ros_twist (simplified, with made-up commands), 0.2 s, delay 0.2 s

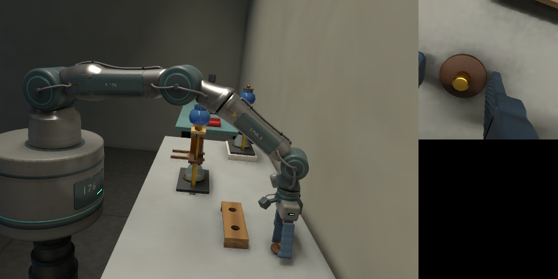R 764 71 20, -2 2 -100, -30 95 3, 70. Base. Camera 750 -787 557, -25 92 -29, 95 29 10

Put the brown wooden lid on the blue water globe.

twist: {linear: {x: -0.001, y: -0.001, z: -0.002}, angular: {x: 0.00, y: 0.00, z: 0.00}}
gripper: {position: 0.070}
cmd_vel: {linear: {x: 0.000, y: 0.000}, angular: {z: 0.00}}
